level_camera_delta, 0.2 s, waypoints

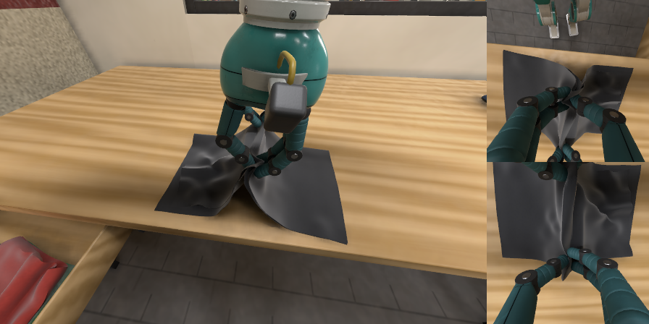R 35 159 280, -5 100 -8, -99 -4 11, 0, tips 0 -7 145, 12 7 147, -12 11 145. L 19 158 156, -5 100 1, -99 -5 9, 0, tips 0 10 144, 12 -3 144, -12 -3 145. Base. Head -5 45. Camera 1045, 0 71 71, 100 0 0

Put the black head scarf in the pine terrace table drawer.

R500490500500500502500t500519489i500483492m500490496 L500489500501500501500t500484492i500509496m500512494 E500499
